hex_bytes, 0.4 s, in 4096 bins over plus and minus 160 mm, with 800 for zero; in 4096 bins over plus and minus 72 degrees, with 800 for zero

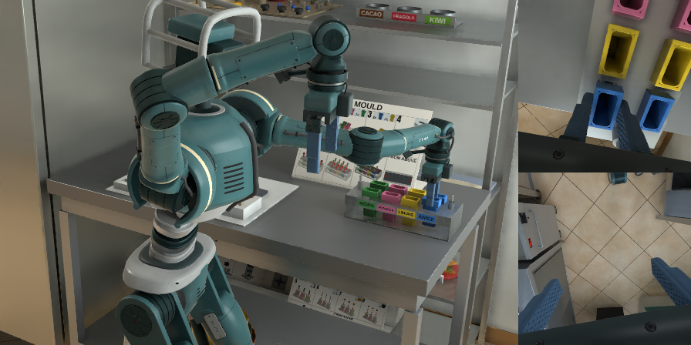R 120 438 1213, 0 100 0, 33 0 94, 110. L 510 829 1928, 0 100 0, 49 0 87, 29. Base. Camera 930, 1 36 93, 100 -2 0

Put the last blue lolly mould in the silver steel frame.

8008008008008008000008098038838008008009BC800800800
